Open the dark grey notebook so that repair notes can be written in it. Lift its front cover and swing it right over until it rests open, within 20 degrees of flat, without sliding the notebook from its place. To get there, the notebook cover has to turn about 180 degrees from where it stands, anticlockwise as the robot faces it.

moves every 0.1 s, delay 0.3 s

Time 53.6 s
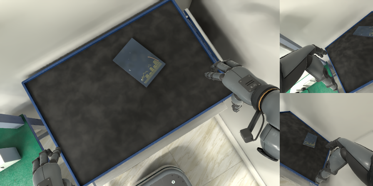C581 R554674281500600500449500586096t517487622i529606624m506607625r482607621e637667218 L446679227500600501550500414096t517513622i529394623m506393625r482393621e411659131

hold
Rt507504501i500503499m500501500
Rt537526501i501512494m500509498r500504499
Rt558556488i503527483m500525493r499513495
Rt552582468i504532476m500533487r497528485
Rt513589453i503524481m500530484r497530480
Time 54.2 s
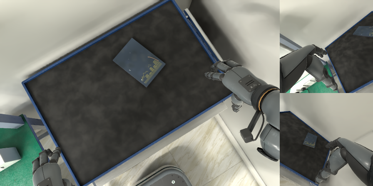C581 R554674281500600500449500586096t521490623i529607623m506608625r482607621e637667218 L446679227500600501550500414096t517513622i529394624m506393625r482393621e411659131

Rt484566462m500521484
Rt480532482i501506494m500510492r499509492
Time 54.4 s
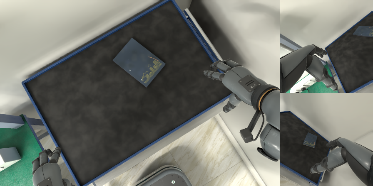C581 R554674281500600500449500586084t565522619i531622616m506624621r481615618e637667218 L446679227500600501550500414096t517513622i529394624m506393625r482393621e411659131

Rm500501499
Rt496496507i499495504m500469518r501489509
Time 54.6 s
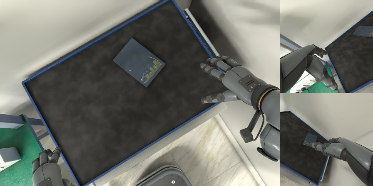C581 R554674281500600500449500586043t580581586i532636604m506644610r479637605e637667218 L446679227500600501550500414096t517513622i529394624m506393625r482393621e411659131

Rt491489513i498487511m500415512r506443521
Rt482484516i497473518m500397471r509404495
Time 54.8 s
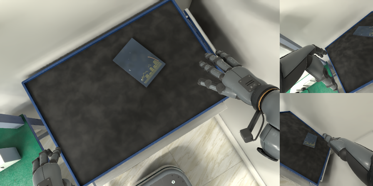C581 R554674281500600500449500586029t564599576i533639602m506650604r478642600e637667218 L446679227500600501550500414096t517513622i529394624m506393625r482393621e411659131

Rt476483512i498479513m500426443r507411455
Rt482490505i498486508m500472449r503452440
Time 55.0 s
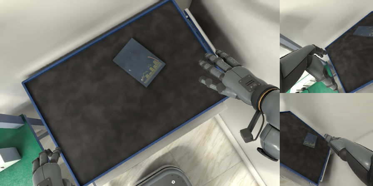C581 R554674281500600500449500586021t562597580i533636604m506632617r479635606e637667218 L446679227500600501550500414096t517513622i529394624m506393625r482393621e411659131

Rt491495501i499493503
Rt497496501m500500493
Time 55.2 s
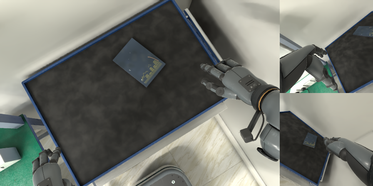C581 R554674281500600500449500586000t551587591i531621615m506551603r486563613e637667218 L446679227500600501550500414096t517513622i529394624m506393625r482393621e411659131

Rt498497501i500498501r500501496
Rt498498501 Lt507496501i500497499m500499500
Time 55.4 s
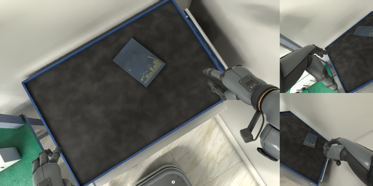C581 R554674281500600500449500586000t538580594i530613619m506540569r487536567e637667218 L446679227500600501550500414096t517513622i529394624m506393625r482393621e411659131

Lt537474501i501488494m500491498r500496499
Lt558444488i503473483m500475493r499487495
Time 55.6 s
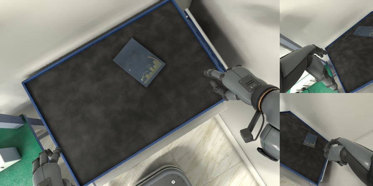C581 R554674281500600500449500586000t537579594i530610620m506540565r487537561e637667218 L446679227500600501550500414096t517513622i529394624m506393625r482393621e411659131

Lt552418468i504468476m500467487r497473485
Lt513411453i503476481m500470484r497470480
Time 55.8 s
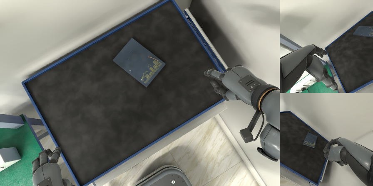C581 R554674281500600500449500586000t536578594i530610621m506540565r487538560e637667218 L446679227500600501550500414096t521510623i529393623m506392625r482393621e411659131

Lt484434462m500478484
Lt480468482i501494494m500490491r499491492
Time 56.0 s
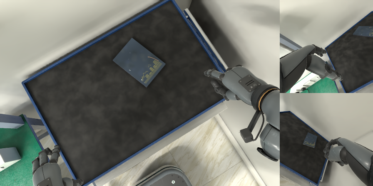C581 R554674281500600500449500586000t535577594i530610621m506540565r487538560e637667218 L446679227500600501550500414084t565478619i531378616m506376621r481385618e411659131

Lm500499499r500497497
Lt496505508i499505504m500530518r501511509
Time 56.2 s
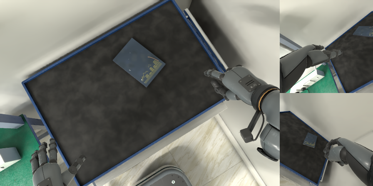C581 R554674281500600500449500586000t535577594i530610621m506540565r487538560e637667218 L446679227500600501550500414043t580419586i532364604m506356610r479363605e411659131

Lt490511514i498513511m500584513r506558521
Lt481517516i497527518m500604471r509597494
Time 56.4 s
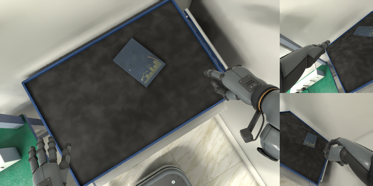C581 R554674281500600500449500586000t535577594i530610621m506540565r487538560e637667218 L446679227500600501550500414029t564401576i533361602m506350604r478359600e411659131

Lt475517511i498521513m500576443r507588453
Lt482511505i498514508m500528448r503547440
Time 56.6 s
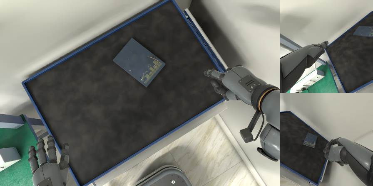C581 R554674281500600500449500586000t535577594i530610621m506540565r487538560e637667218 L446679227500600501550500414022t562403580i533364604m506367617r479365606e411659131

Li499507503m500503477
Lt497503502m500500493
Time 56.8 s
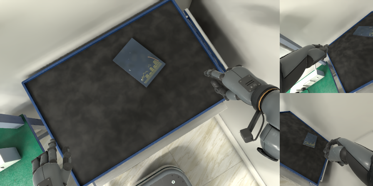C581 R554674281500600500449500586000t535577594i530610621m506540565r487538560e637667218 L446679227500600501550500414000t550413591i531379615m506449603r486438612e411659131

Lt499502501i500502501r500499496
R497504503500499500500 L505503505501500500500
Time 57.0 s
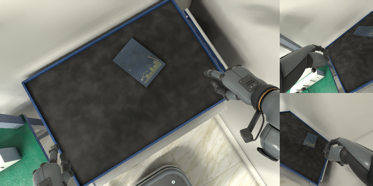C581 R554674281500600500449500586000t535577594i530610621m506540565r487538560e637667218 L446679227500600501550500414000t537421594i530387619m506460568r487463566e411659131

R491510508501498500500 L512508514502500499500t499500499
R485517514501496500500 L521515524503499498500
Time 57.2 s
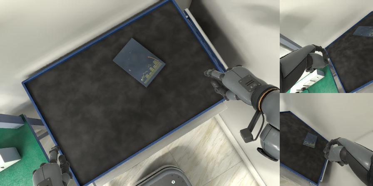C581 R554674281500600500449500586000t535577594i530610621m506540565r487538560e637667218 L446679227500600501550500414000t536422595i530390620m506460565r487463560e411659131

R480523519501495501500 L527521532503499498500
R478527522502494501500 L531524536504499498500
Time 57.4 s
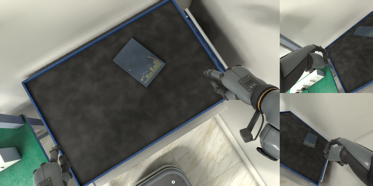C581 R553675281500600500448500586000t535577594i530610621m506540565r487538560e636667219 L448680228500600502550501414000t536423595i530390621m506460565r487462559e411661134

R477528521502494501500 L532523536505499498500
R478529520502494502500 L532524535506499498500
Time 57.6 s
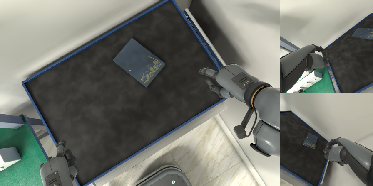C581 R549679285500600501445499584000t535577594i530610621m506540565r487538560e635665221 L453683234502600504551502414000t535422594i530390621m506460565r487462559e413664142

R479529519502494502500 L531525534506498497500e519514532
R479530518502494501500 L531526534506498497500e520514529
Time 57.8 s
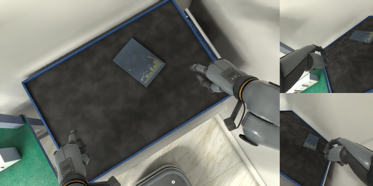C581 R545686290500600502442498581000t535577594i530610621m506540565r487538560e632666224 L460689242503600507552504415000t535422594i530390621m506460565r487462559e417668150

R479531519502494501500 L530527534506499497500e521514527
R480533519502494501500 L530529534505499497500e523515525
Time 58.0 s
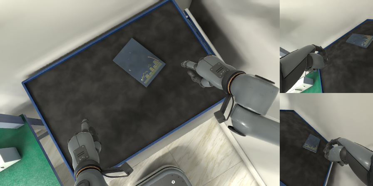C581 R540692294499600503438497579000t535577594i530610621m506540565r487538560e629670227 L467694250505599510553506415000t535422594i530390621m506460565r487462559e421671157

R482533517502494501500 L529530533506499497500e525516524
R483533515502494501500 L529531532506498497500e526517521
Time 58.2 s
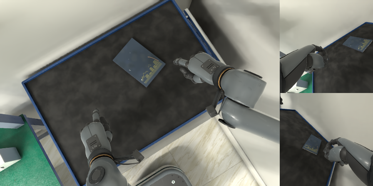C581 R536699298498600504435496576000t535577594i530610621m506540565r487538560e625674230 L474700258507599514554508416000t535422594i530390621m506460565r487462559e426674163

R484535514502494501500 L528533531506498497500e528517520
R485536514502495501500 L526535530506499498500
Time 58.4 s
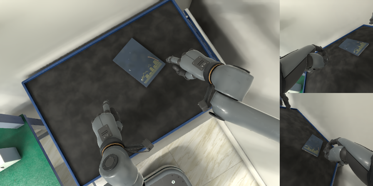C581 R531706302498600505431495572000t535577594i530610621m506540565r487538560e621678232 L481706265509598518555510417000t535422594i530390621m506460565r487462559e431677169

R487537512501496501500 L524538528505499498500
R490536509501497501500 L521538524505499497500
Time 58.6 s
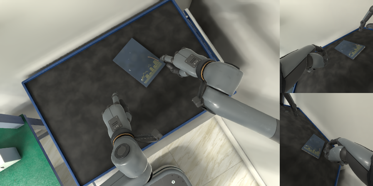C581 R528714306497600506428494569000t535577594i530610621m506540565r487538560e617683233 L488713273511597522556512418000t535422594i530390621m506460565r487462559e438681174

R493533507501498501500 L517537520504499498500
R495527504 L512533514503499499500e520512505
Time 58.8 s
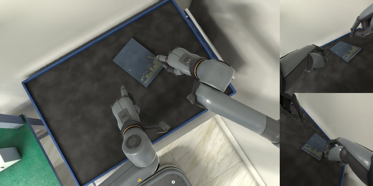C581 R525722309497600507425493566000t535577594i530610621m506540565r487538560e613686234 L494721279512596525557514419000t535422594i530390621m506460565r487462559e445685177

R497521502501499500500 L507527508502499499500e513508503
R499516501 L503520504
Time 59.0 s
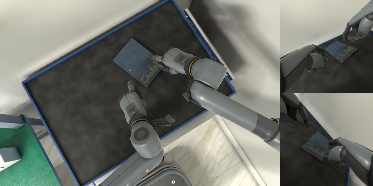C581 R523730311496600507424492564000t535577594i530610621m506540565r487538560e611690234 L499729284514595528558515420000t535422594i530390621m506460565r487462559e451688179

R499511500 L500514501501500499500
R499507500 L500510500
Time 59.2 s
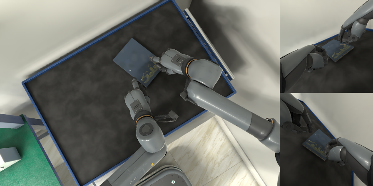C581 R522735312496600508423492564000t535577594i530610621m506540565r487538560e610692233 L501736287514594530558516420000t535422594i530390621m506460565r487462559e454690180

R500505500 L499510500
R500505501 L499509501i500503501
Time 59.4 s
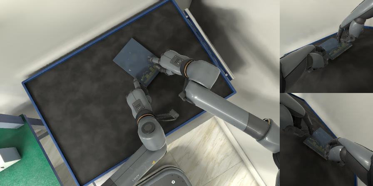C581 R522738312496600508423491563000t535577594i530610621m506540565r487538560e609693233 L502740288514594530559517421000t535422594i530389620m506460565r487462559e455691180

Li500505502
L498508502
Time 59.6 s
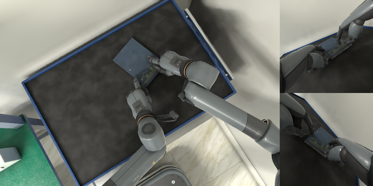C581 R522739312495600509423491563000t535577594i530611620m506540565r487538560e609693233 L502741288514594532558518421000t535422594i530387619m506460565r487462559e456692180

Ri500498501
Li499506503
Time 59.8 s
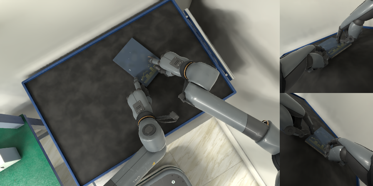C581 R522739312495599509423490563000t535577594i530611620m506540565r487538560e609694233 L502741288514593533558519421000t535422594i530386619m506460565r487462559e456692179

R501502502 L498506502
R503501503500500498500i500497501 L498504502i499507503
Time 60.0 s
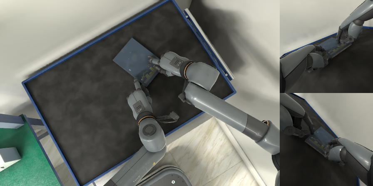C581 R522739312495599509423490563000t535577594i530611620m506540565r487538560e609694233 L502741288514593533558519421000t535422594i530386619m506460565r487462559e456692179

R505500506501500497500 L498503502i499508503
R506500510502500498500
R507501511502501498500 Li499507502
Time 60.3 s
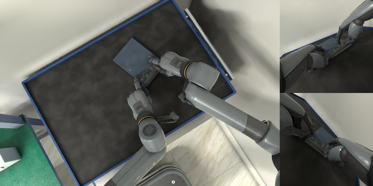C581 R522739312495599509423490563000t535577594i530611620m506540565r487538560e609693233 L502741288514593533558519421000t535422594i530387620m506460565r487462559e456692179

R507501511502501497500
R506501512502500497500 Li499507502
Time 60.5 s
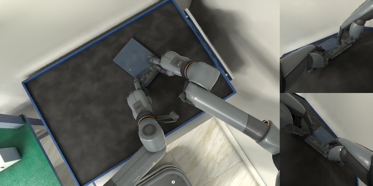C581 R523739313497599511423491563000t535577594i530610621m506540565r487538560e609693233 L502740288514593533559519421000t535422594i530389620m506460565r487462559e455692179

R506501512502500498500
R505503510502500498500 Li499507503
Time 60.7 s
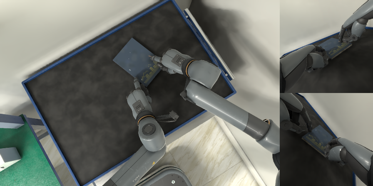C581 R525739315498599512423491563000t535577594i529610621m506540565r487538560e609692233 L502740288514593533559519421000t535422594i530389620m506460565r487462559e455692180

R504506507
R501506505501500499500i500499500
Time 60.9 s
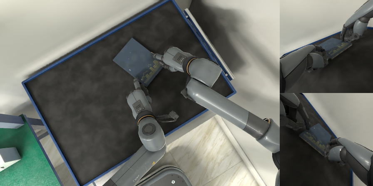C581 R526739318500599514423491563000t535577594i529610621m506540565r487538560e609692234 L502740288514593533559519421000t535422594i530390620m506460565r487462559e455692180

Ri500501500
hold
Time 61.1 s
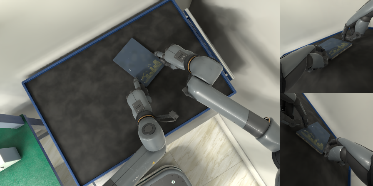C581 R527740320501599516423491563000t535577594i529609621m506540565r487538560e608692234 L502740288514593533559519421000t535422594i530389620m506460565r487462559e455692180

hold
hold
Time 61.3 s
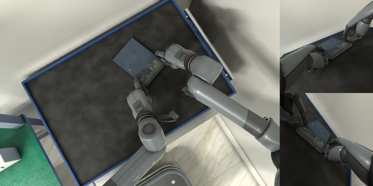C581 R528740320502599516423491563000t535577594i529608621m506540565r487538560e608692234 L502740288514593533559519421000t535422594i530390621m506460565r487462559e455692180

hold
R500501501
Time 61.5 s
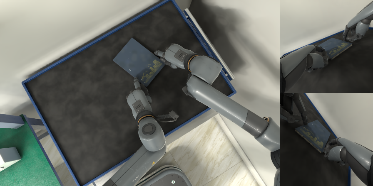C581 R528740320502599516423491563000t535577594i529610621m506540565r487538560e608692234 L502740288514593533559519421000t535422594i530390621m506460565r487462559e455692180

hold
R500502502 Li499507502
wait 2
R499500500
R497500497
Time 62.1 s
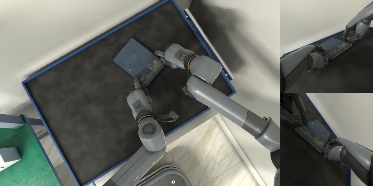C581 R528741321502599516423491563000t535577594i529610621m506540565r487538560e608692234 L502740288514593533559519421000t535422594i530390621m506460565r487462559e455692180

R495500494
R496499496498500501500i500501499
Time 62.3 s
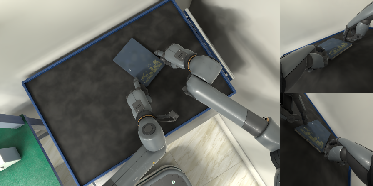C581 R527741320502599516423491563000t535577594i529610621m506540565r487538560e608692234 L502740288514593533559519421000t535422594i530390621m506460565r487462559e455692180

R497496498496500503500
R497494499492499507500
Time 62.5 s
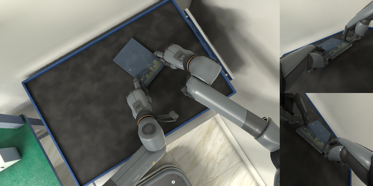C581 R527740319502599517423491563000t535577594i529609621m506540565r487538560e608693234 L502740288514593533559519421000t535422594i530390621m506460565r487462559e455692180

R498492499488498510500
R497490498486498512500
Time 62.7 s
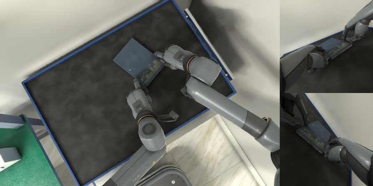C581 R527740319500599514424491564000t535577594i529609621m506540565r487538560e608692234 L502740288514593533559519421000t535422594i529390621m506460565r487462559e455692180

R496488497485498513500
R495488497485498513500
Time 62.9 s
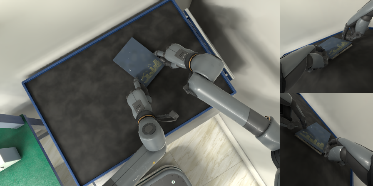C581 R527738319493600505424491565000t535577594i530610620m506540565r487538560e608691235 L502740288514593533559519421000t535422594i529390621m506460565r487462559e455692180

R496490497486498511500
R498494499491498507500 L500506500
